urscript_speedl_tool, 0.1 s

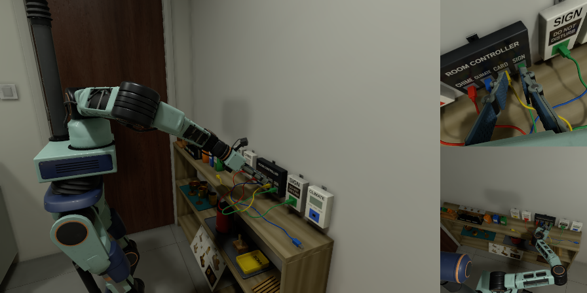R 167 391 885, 77 61 17, 22 0 -98, 25. Base. Camera 501, 0 28 96, 100 0 0

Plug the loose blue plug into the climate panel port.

speedl(in_tool([0.005, 0.131, -0.012, -0.58, 0.01, 0.45]), a=5)
rq_move(210)
set_base([0.000, 0.000, 0.00])
